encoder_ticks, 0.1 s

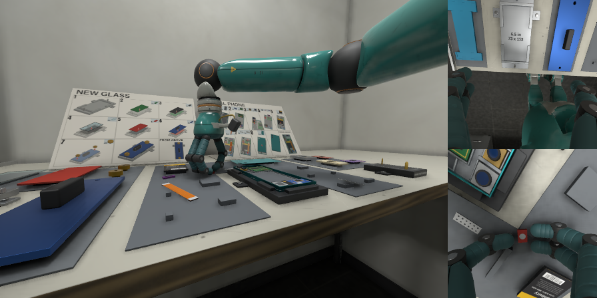R joints 111 59 -72 97 -86 91 117, 535 -136 1, 0 -1 -100, -59 81 0, 19, tips 0 -19 129, 12 17 130, -12 17 131. L joints 138 86 -67 119 -53 107 -18, 367 217 214, 0 0 -100, 0 -100 0, 126, tips 0 75 145, 12 -74 147, -12 -74 147. Torso joints 366. Base. Camera 178 -33 92, 93 -36 -8, -36 -93 0
3317,2715,1227,3150,1074,3087,3384,19,0,-19,129,12,17,130,-12,17,131,3621,3024,1287,3407,1447,3266,1844,126,0,75,145,12,-74,147,-12,-74,147,366,0,0,2048

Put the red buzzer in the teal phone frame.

3316,2716,1227,3151,1073,3087,3384,15,0,-15,129,12,13,130,-12,13,131,3621,3024,1287,3408,1447,3266,1844,126,0,75,145,12,-74,147,-12,-74,147,366,0,0,2048
